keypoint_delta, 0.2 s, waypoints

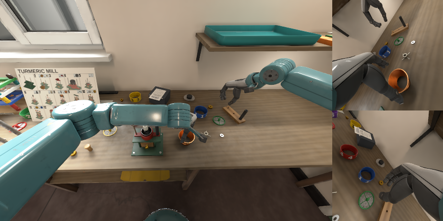R 308 360 435, 0 100 -1, -34 1 94, 29, tips 15 25 124, 23 69 125, 6 69 125. L 99 433 298, -1 100 0, -49 0 -87, 96, tips 15 9 124, 24 -101 126, 7 -103 126. Base. Head 0 45. Camera 523, 0 71 71, 100 0 0

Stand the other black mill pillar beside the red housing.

R553507498498500506504499498t500500500i500500500m500500500 L502504500501501501502500500t500500500i500498500m500500500 B500500500
